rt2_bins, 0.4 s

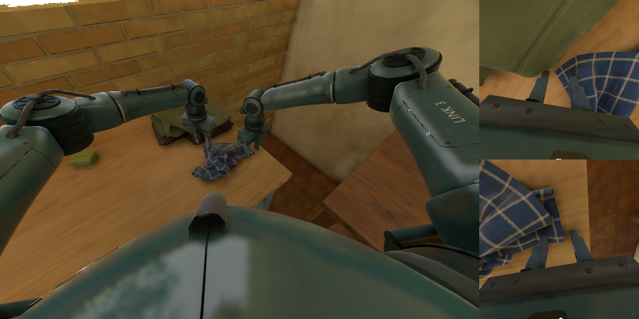R 513 -118 19, 0 0 -100, 51 -86 0, 40. L 568 69 37, 3 2 -100, -51 -86 -3, 35. Base. Head -8 52. Camera 100 -11 495, 61 -9 -79, -14 -99 0

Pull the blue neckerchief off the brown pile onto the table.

0 128 128 128 128 128 128 163 128 128 128 128 128 128 174 128 128 128 128 128
